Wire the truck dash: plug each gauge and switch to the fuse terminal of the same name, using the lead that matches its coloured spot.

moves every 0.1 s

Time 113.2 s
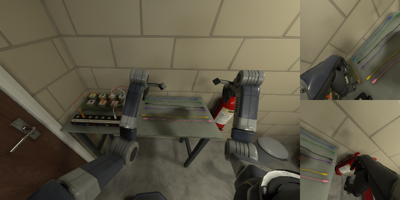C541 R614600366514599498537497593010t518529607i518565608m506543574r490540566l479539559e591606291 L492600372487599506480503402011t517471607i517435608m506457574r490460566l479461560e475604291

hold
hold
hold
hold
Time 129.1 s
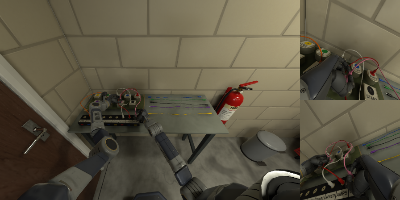C541 R473639369416544532535499594001t518534606i519557608m506544565r490542557l478541552e546634261 L441635406575549544549502413001t518466606i519443608m507456565r490459558l478458553e453610293

L499500498
R501501499
R501502499
R500503499
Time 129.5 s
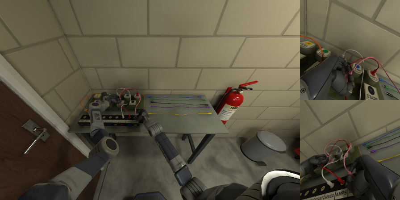C541 R473640369416544532535499594001t518534606i519557608m506544565r490542557l478541552e546634261 L441635406575549544549502413001t518466606i519443608m507456565r490459558l478458553e453610293

R500502499
hold
R500501499
hold
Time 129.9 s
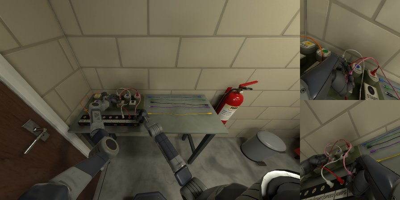C541 R473641369416544532535499594001t518534606i519557608m506544565r490542557l478541552e546634261 L441635406575549544549502413001t518466606i519443608m507456565r490459558l478458553e453610293

hold
hold
hold
hold
R501501499t499504499i501494497 L500501499500500501500t500495498i500505498r500499499
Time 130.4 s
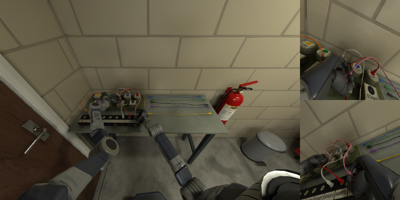C541 R473641369416544532535499594001t518534606i519557608m506544565r490542557l478541552e546634261 L441635406575549544549502413001t518466606i519443608m507456565r490459558l478458553e453610293

R501502499t500509496i502490494m500500501 Lt501490496i501509495r500499500
R500503499t500513494i502486492m501500500 L500502499499500501500t501486493i502513492r500499499
R500503500m500500499r500501499l500500499 L500503499499500502500m500500499l500500499
R500503500t500514493i501487491 L500503499499500502500r500499498
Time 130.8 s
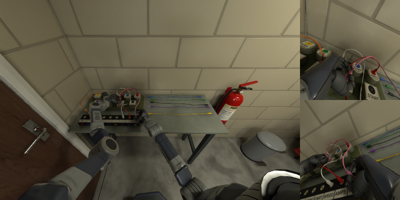C541 R473641369416544532535499594001t518535606i521556608m507544565r490542557l478541552e546634262 L441635406575551543549502413000t518465606i521444608m507456565r490458557l478458552e453610293

R500504500m500501498 L500503499499500502500i501513492m500499498
R500505500t501514493l500501499 L499503500
R500506499 L499504500499499501500
hold
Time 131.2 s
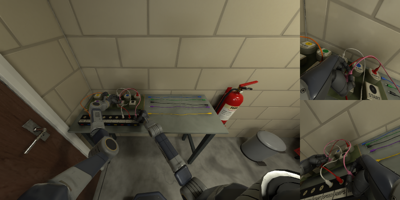C541 R473642370416544532535499594001t518535606i519556608m507545563r490543557l478542551e546634261 L440636406573553543549502413001t519465606i518443608m507455563r490457556l478458551e453610293

L500501498500500501500
hold
hold
hold
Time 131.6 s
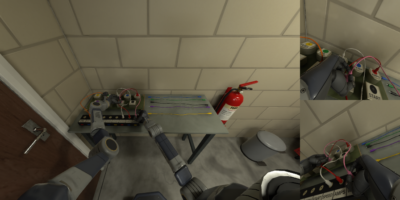C541 R473642370416544532535499594001t518535606i519556608m507545563r490543556l478542551e546634261 L440636406573553543549503413001t519465606i518443608m507455563r490457556l478458551e453610293

hold
hold
hold
hold
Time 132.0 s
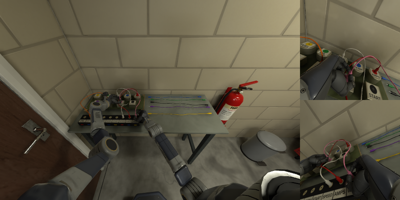C541 R473642370416544532535499594001t518535606i519556608m507545563r490543556l478542551e546634261 L440636406573553543549503413001t519465606i518443608m507455563r490457556l478458551e453610293

hold
hold
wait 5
R500500499t500510495i502489493r500500499 L500500498
R500498499t500504498i501496498r500500499 L501498499t500490494i502509494m500501502r500501502l501501501
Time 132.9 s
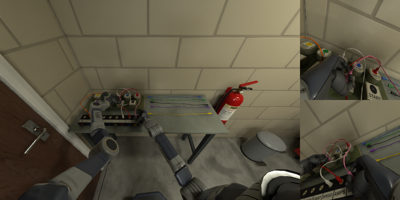C541 R473642370416544532535499594001t518535606i519556608m507545563r490543556l478542551e546634261 L440636406573553543549503413001t518465606i518443608m507455563r490457556l478458551e453610293

R500495499499500496500t500499500i500501500r500500501 L501494499498500502500t500497498i501501498m500502507r500502506l501502505
R500492499497500493500t500498500i499502500r500500501 L500489499496500505500t499503501i499495500m500500508r500502505l501502507
R500489499497500492500t500496500i499503500 L500485500495500506500t499504501i499494500m500501509r500502507l500501504
R500489498497500491500i499503500 L501485499495500506500i499494500r500501505l500500502
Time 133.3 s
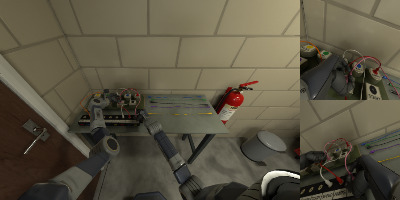C542 R473640369420552530535499594004t518532606i518558608m507545563r490543557l478542551e545634263 L440633406570560540549501413004t518467607i518439608m507456571r490459562l479461557e454609293

R500491499496500490500t500498500i499504500m500499502r500499501l500499501 L501492499t500502500i500498500m499500502r500501503l500500502
R500492499496500491500t500501500i500503500m500499505r500498504l501497503 L500497499m499500501r500500502
Rm500499506r500499504l501498505 Lm500500501
R500498499m499500506r500499503l500499503
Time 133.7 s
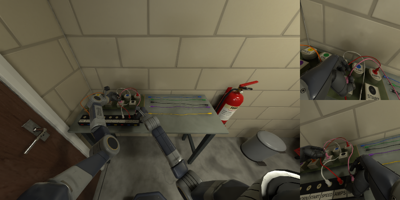C541 R473638369427563527535500594006t518531606i518562608m507544567r490541560l478540554e543632267 L440631406568563538549500413007t517469607i518437608m506457574r490460566l478461559e454608294

R501499499500500500500m499500506r500500502l500500502
Rm500499505r500500502l500500503
Rm500500502r500500502 L501500499
Rt499500500m500500502r500500502
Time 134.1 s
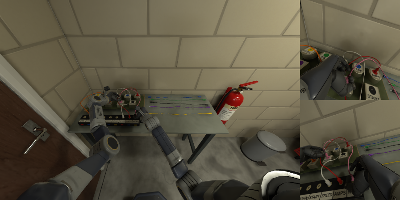C541 R474637369427563527535500594006t518532606i518563608m506543573r490541563l478540557e542632267 L440631406568563538549500413007t517469607i518437608m507457574r490460566l478461559e454608294

Rr500500502l500500502
Rt499504500i500496500r500499503l501499502 Lt500496500i500504500
R500500500t500505500i500495500 L501499500t500495500i500505500
R499500501t500504500i500495500 L502499500i500505500
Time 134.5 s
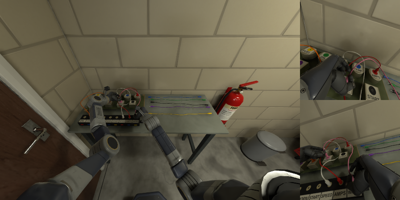C541 R473638369427563527535500594001t517536606i518559608m506544574r490540566l479539560e542632267 L440631407568563538549500413002t517465607i518441608m507457574r490460566l478461559e454608294

Ri500495500 Li501505500
R500501499t500501500i501495500 L501500499t500499500i501505500
Rt500501500i501494499 Lt500499500i501505500
R501502499t500502500i501494499 L500501499t500498500i500505500
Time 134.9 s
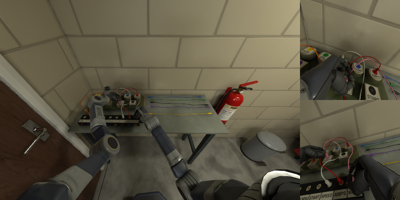C541 R473638370427563527535500594000t518537606i519554608m506544574r490540566l479539560e542632268 L441632407568563538549500413000t518464607i519446608m507457574r490460566l478461559e454608295

R501503499t500502500i501495499 L500503498t500497500i500505499
R501505499t500498501i501495499 L500505498t500497500i500502500
R501508498t500501499i500497498 L501508498t500498498i501504498m500500499r500500499
R501511498t500505498i501495497m500500498r500500498l500501498 L501511498t500495497i501507496m500500497r500500497l501500498
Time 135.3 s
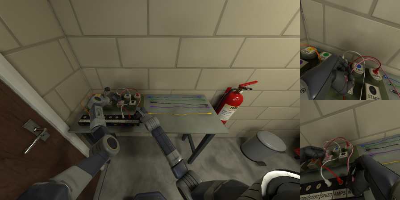C541 R473639370427562528535499594000t518536606i519551608m506544574r490540566l479539560e542633268 L440633407568562539549501413000t518463606i519448608m507457574r490460566l478461559e453608295

R500514499t500505498m500500497r500500497l501500497 L501514498t500492495i502509494
R500517500m500500497 L501517498m500500497r500500497l501499497
R501519500i500496498m500500497r500500497l500500497 L501519498m500500497r500500497
R501520500t499505499m500500497 L501520499t500493498m500500497r500500497l501500498
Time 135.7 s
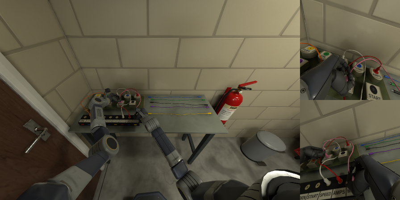C541 R473641371426561528535498594000t519537605i520551607m506544570r490540562l479539556e542633268 L440634408568562540550502413000t519463604i519448606m507457570r490460562l479460556e452609296

R501517500 Li501508497m500500497r500500497l500500498
Rt499506499i500494498m500500497r500501498l500501498 L501519498
L501518498m500500497r500499497l500500498
Rt499507498i501493497m500500497r500501497l501501498
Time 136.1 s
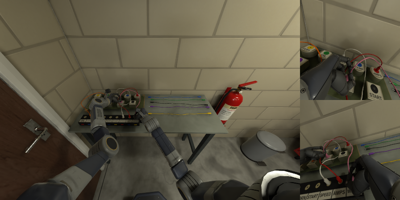C541 R473641371426561529535498594000t519538605i519552607m506544567r490541560l479540554e542633269 L440635408567562540550501413000t521462605i524449607m507457567r490460559l479460554e452609296

Li497507497m500500497r500499498l500499498
R501516499i501492496m500500497r499501497l500501498 Lm500500497r500499498l500499498
Lm500499498
Li496506497r500499499l500499499
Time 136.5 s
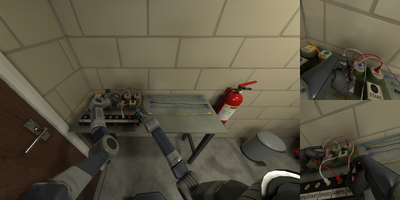C541 R473641371426561529535498594000t520538604i521552607m506544564r490542557l478541552e542633268 L440635408567562540550501413000t521462605i525449607m507456564r490459557l478459552e452609296

Rm500501499r500501499l500501499 Lm500499499r499499499l500499499
hold
Li498508496r499499499
hold
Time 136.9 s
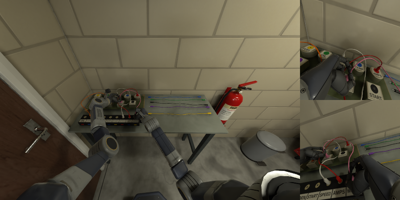C541 R473641371426561528535498594000t520538604i521552607m506545563r490542556l478542551e542633268 L440635408567562540550501413000t521462605i522448607m507455563r490458556l478458551e452609296

Lr500499500
hold
hold
hold
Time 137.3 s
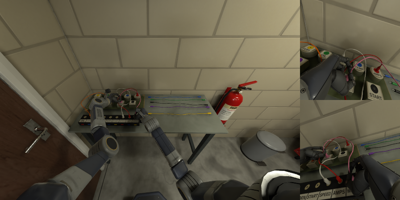C541 R473641371426561528535498594000t520538604i521552607m506545563r490543556l478542551e542633268 L440635408567562540550501413000t521462605i523448607m507455563r490457556l478458551e452609296

hold
R501507499499500499500 L501507499499500500500
R501500499500500500500t498504499i499496498m500500502r500500501l501499501 L500500499500500500500t497496499i497505497m500500502r500500502l500501501
R501499499t498497502i498504500m500499506r500499504l501498505 L499499498t497503502i496495500m500501506r500503503l501501502
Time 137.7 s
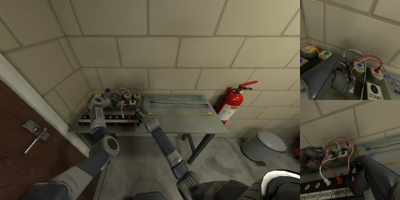C541 R473640370426561528535498594000t519538605i520552607m506545564r490542557l478541552e543633267 L440634407567562540550502413000t520463605i521448608m507455564r490457557l478458551e453609294

R503498498t498492502i498511500m500499510r500498508 L498498497t497508502i496488500m500503508r500502508l501502507
R507494496t498490502i498513500m500499508 L494494494t498509503i498487500m500501508r500501505l501502505
R510489495m500499504 L491488493t499507501m499500506r500500503l500501503e501497502
R512484493t500497500m500500502r500500502l500500502 L490484492t500502499r500500502l500500502
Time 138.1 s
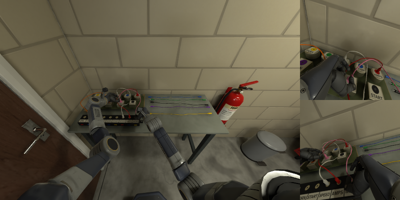C541 R477637368426561528535498594010t517529607i518565607m506543573r490540564l479540556e544633265 L437631404567562540550501413010t518471608i518435608m506457573r490459563l478461557e454609293

R512480493r500500502 L491480492i500499500r500500502l500500502
R508474496 L494477495r500500502
R505469500i500499500l500500502 L499474498i500501500r500500502l500500501
R514462503500498495500 L502469496499502504500l501500501
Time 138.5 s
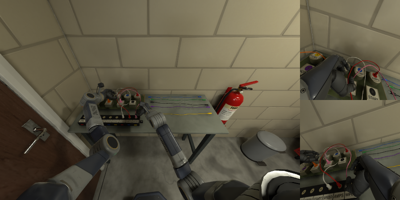C541 R480625367427562528535498594010t518529607i518565608m506543574r490540566l478540559e544633267 L435621403567563539550501413010t518471606i518435608m506457574r490460565l478461559e454608295

R526459505499496490500 L504464492498503508500
R539460508498495486500l500499501 L505464486496505514500
R548464510498494483500 L508470481494507519500
R553471511497493480500e512479540 L509477480494508521500
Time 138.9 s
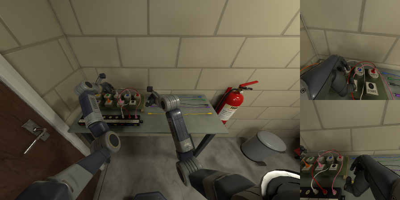C541 R499608371441578521526493596010t518529607i518565608m506543574r490540566l478539560e544627280 L437607396553580530541506409010t518471606i518435608m506457574r490459566l479461559e455605297

R555477512497493479500 L509483479494509522500
R557485512497492479500l501500500 L509488479494509522500
R558491512497492478500 L509491479493508521500
R558493512497492477500 L508493479493508521500
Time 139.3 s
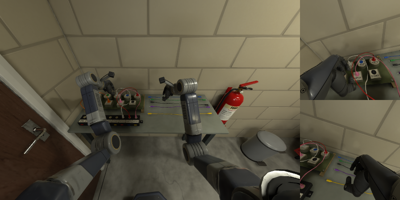C541 R525603377468594512512492599010t518529607i518565608m506543574r490540566l479539560e552618294 L440603386526595516527508404010t518471606i518435608m506457574r490459566l479461559e455604297

R557493512498492478500 L508494480494508520500
R555494511498493479500 L508495482495507519500
R551495510498494480500 L507495484495506517500
R544496509498494483500 L506496485495506514500
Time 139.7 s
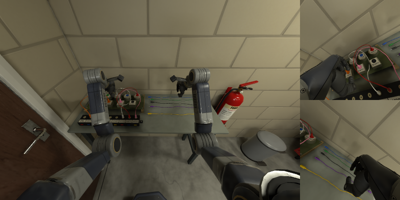C541 R550601382498600506499494600010t518529607i518565608m506543574r490540566l479539560e561610302 L442601379500600506515506401010t518471606i518435608m506457574r490459566l479461559e456605296

R537496508498495486500 L505497487496505512500
R529497506499496488500 L504498490497504510500
R521497504500497491500 L502498492498503508500
R511498501500499495500 L501499494
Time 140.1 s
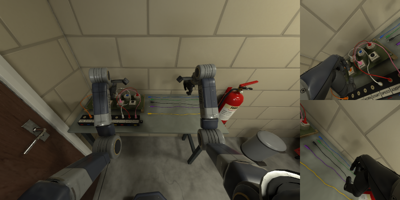C542 R563600385513599504492497600010t518529607i518565608m506543574r490540566l479539560e567605304 L443600375486599503509504400010t518471606i518435608m506457574r490459566l479461559e456606296

R503499499 L500499497499500501500
hold
hold
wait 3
R498499499 L499501499
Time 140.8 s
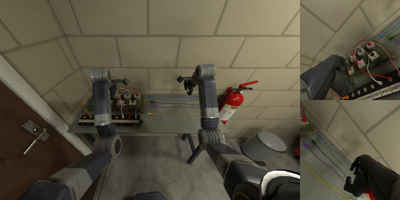C541 R563600384514599504493497600010t518529607i518565608m506543574r490540566l479539560e568605304 L443600374486599502509503400010t518471606i518435608m506457574r490459566l479461559e456606296

hold
hold
hold
hold
B501493498
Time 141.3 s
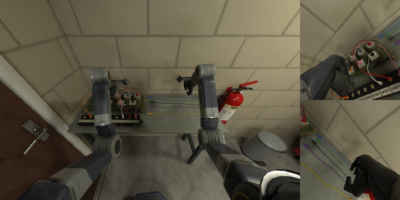C542 R563600385514599504493497600010t518529607i518565608m506543574r490540566l479539560e568605304 L443600374486599502509503400010t518471606i518435608m506457574r490459566l479461559e456606296

B501480495
B502466491
B503455487
B504448485
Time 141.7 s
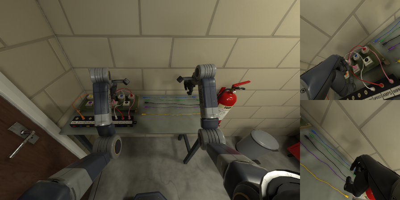C541 R564599385514599504493497600010t518529607i518565608m506543574r490540566l479539560e570605304 L444600375486599502509503400010t518471606i518435608m506457574r490459566l479461559e458606296

R503501499 B503445485
B503446485
B503452487
B503461489
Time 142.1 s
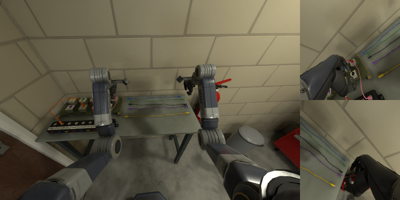C542 R562600384513599504493497600010t518529607i518565608m506543574r490540566l479539560e566605304 L442600374485599502509503400010t518471606i518435608m506457574r490459566l479461559e455606295

B502472492
B501486496
hold
hold
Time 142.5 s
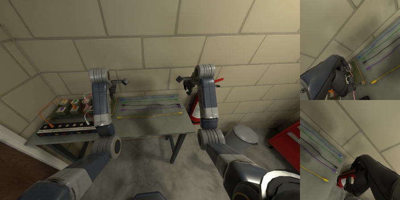C542 R561600384513599504493497600010t518529607i518565608m506543574r490540566l479539560e566605304 L442600374485599502509503400010t518471606i518435608m506457574r490459566l479461559e454606295

hold
hold
hold
hold
